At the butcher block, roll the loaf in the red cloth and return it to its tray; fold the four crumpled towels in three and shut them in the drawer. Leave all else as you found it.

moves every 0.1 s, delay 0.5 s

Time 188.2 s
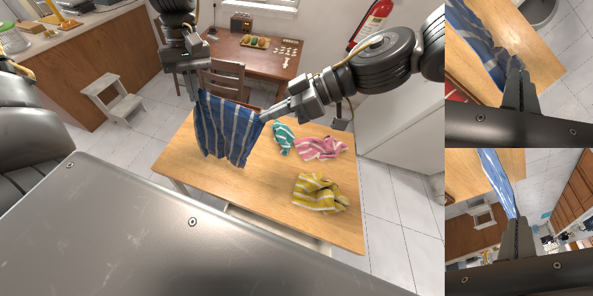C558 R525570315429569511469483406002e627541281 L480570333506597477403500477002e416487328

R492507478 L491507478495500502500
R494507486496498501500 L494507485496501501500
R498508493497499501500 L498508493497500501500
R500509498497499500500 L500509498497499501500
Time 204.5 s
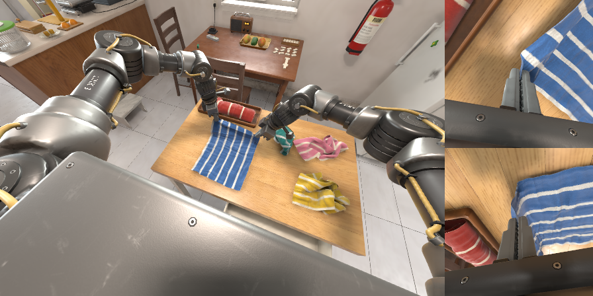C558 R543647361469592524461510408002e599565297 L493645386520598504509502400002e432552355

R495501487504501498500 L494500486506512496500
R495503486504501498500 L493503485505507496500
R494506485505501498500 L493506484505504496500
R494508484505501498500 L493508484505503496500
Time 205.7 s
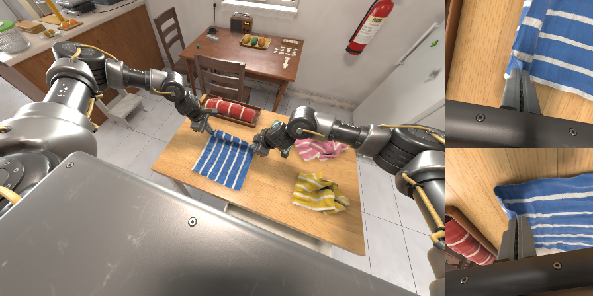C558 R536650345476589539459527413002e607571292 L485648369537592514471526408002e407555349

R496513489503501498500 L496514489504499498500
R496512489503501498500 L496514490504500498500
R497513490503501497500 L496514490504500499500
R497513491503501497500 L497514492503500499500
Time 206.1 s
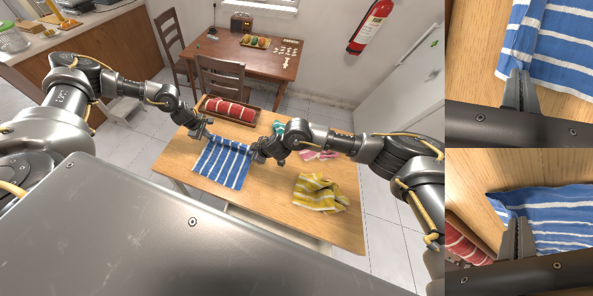C558 R535654341479588543459532415002e607576291 L483653364540590518469532410002e401559346

R497514492503501498500 L497515492503499499500
R497514492503500498500 L497515493503499498500
R498509495 L498510495
R499504498501500499500
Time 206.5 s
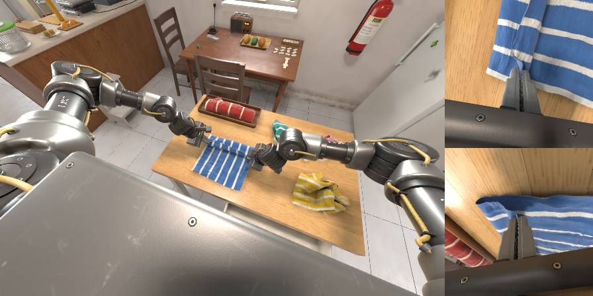C558 R533659336481586547459537417002e606580290 L482659360542588523471537412002e398564344

R500500500 L499500499501500500500
hold
hold
hold
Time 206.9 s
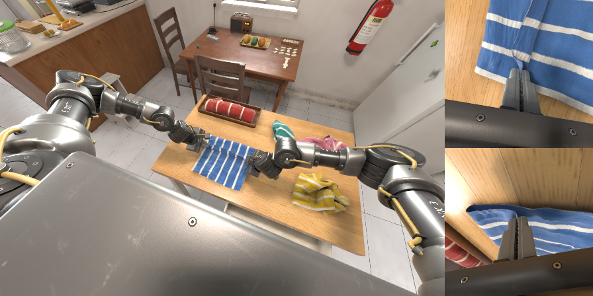C558 R532665333484585550460541418002e604585289 L481664357543586527472541413002e397569342

R500500499500500500510 L500500500500500500510
R500501499500500500513 L500501500500500500513
hold
R500501499500500500507 L500501498500500500510
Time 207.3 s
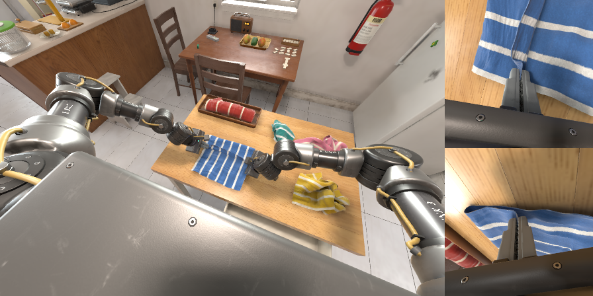C558 R531665333485585551460541418002e603586289 L480665357543586528473542413002e396571341

hold
R499500498 L500500498
R499498497498500499500 L499498497499500502500
R499496495496500498504 L498496496498500504504
R498492494494500497500 L498492495497500505500
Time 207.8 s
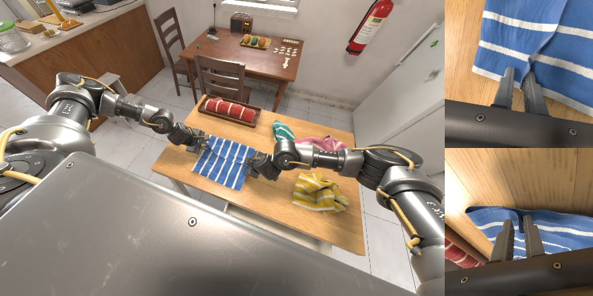C558 R531665333485585550460541418015e603586289 L480665357543586528473542413015e396571341

R498490493494501497500 L497490493497500506500
R497489491494501497500 L496488492497500506500
R497489490494501496504 L495488491497500506504
R496490489493500496500 L495491490497500505500
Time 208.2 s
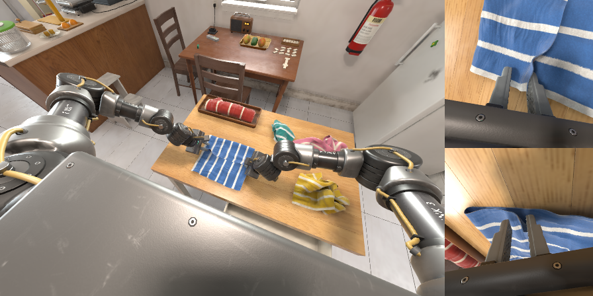C558 R531665332485586549460540418026e602585290 L480665356542587527472541413026e397570342

R496493489493500497500 L496493489497500506503
R495497488492500497500e484484512 L495497488496500507500
R494499487490500497505e481479514 L495499487495500508500
R492501485489500497500e478476515 L495501484494500509500
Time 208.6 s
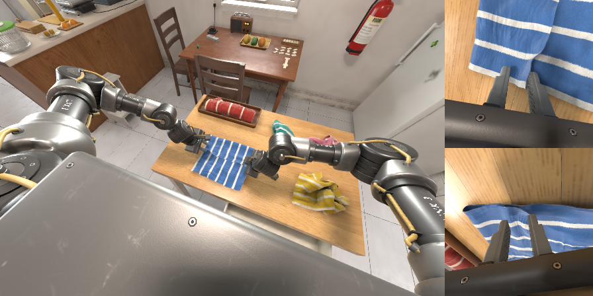C558 R531662330489589543460536416026e599583292 L479662354537590524470536412026e399567343

R490501483489500498500e478480512 L494501482493500510505
R488501481489500498500e476481511 L494502479493500510500
R487501480488500498505e474483510 L494502477493500510500
R485502479488500497500e474490508 L495503475494500510500
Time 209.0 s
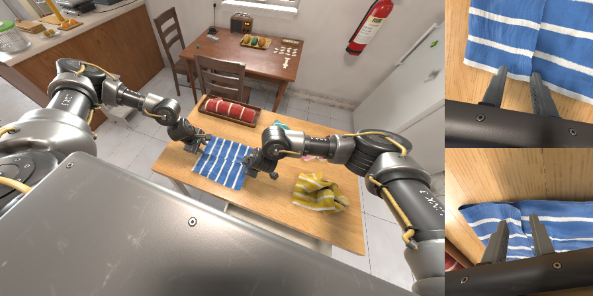C558 R529659325493594534462529412035e591576298 L477659349528594519467528410033e404562347

R483503478489500497500e476498505 L494503474494500510504
R482504476489500498500e474499504 L494504473494500509500
R483504476489500498500e473493505 L494504474494500509500
R488503484 L496503481495500506500
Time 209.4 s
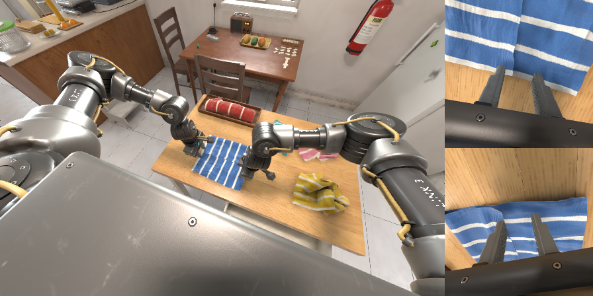C558 R525659319496598521463518409035e585570301 L475659343518598512464518408038e410561349

R495501493497500499503 L498501492498500503500
hold
L500500500
hold
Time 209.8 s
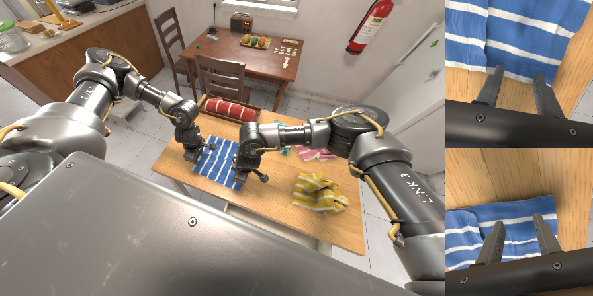C558 R518661310499600505463504407040e573567304 L472661332504600503463504407042e422561353

hold
hold
R501507500 L499506499
R502513499 L498513498
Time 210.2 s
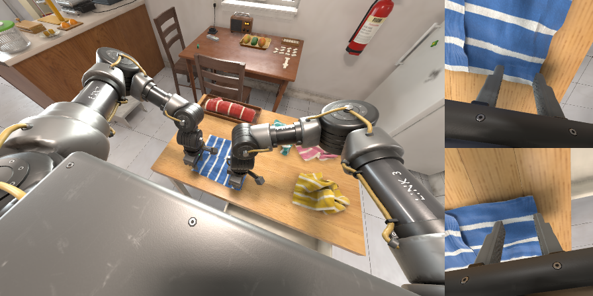C558 R516661307500600500463500407043e570566305 L471661329500600500463500407042e425561353

R503516499 L497516498
R502514499 L497515499e499509498
R502512499 L498512499
R501509499 L499509499
R501507500 L499506499
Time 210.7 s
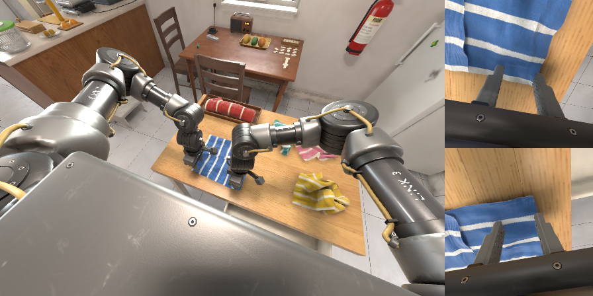C558 R516662307500600500463500407043e570566305 L471661329500600500463500407042e425561353

R501504500 L499504500
R501503500500500500497
R501503500500500500496
R501503500500500500509
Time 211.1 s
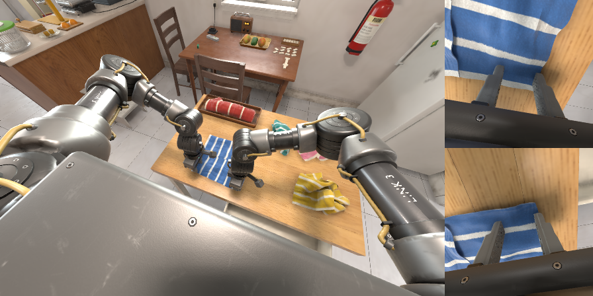C558 R517667306500600500463500407043e571571304 L470668328500600500463500407042e424566352

R501503500500500500497 L499502500500500500495
hold
hold
hold
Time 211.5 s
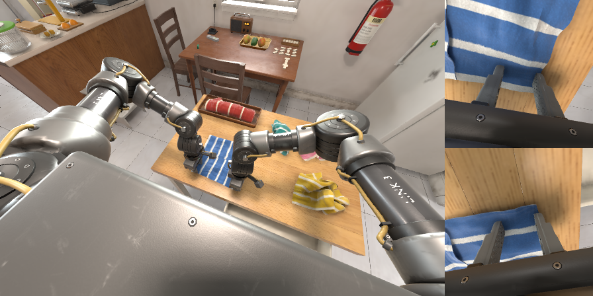C558 R517669307500600500463500407043e571572304 L470669328500600500463500407041e424567353

hold
hold
R501503500500500500494 L500502500500500500495
hold
